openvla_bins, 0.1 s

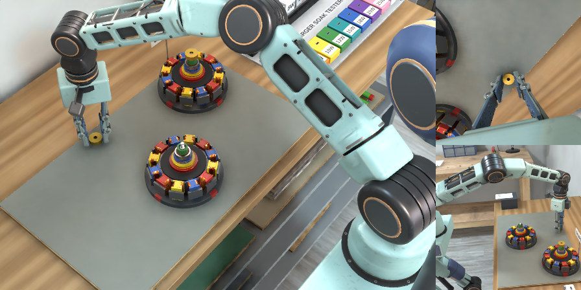R -265 -23 1403, -1 64 77, -97 18 -16, 28. Base. Camera 1106, 0 -64 -77

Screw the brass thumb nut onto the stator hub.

130 126 124 128 128 128 1 128 128 128
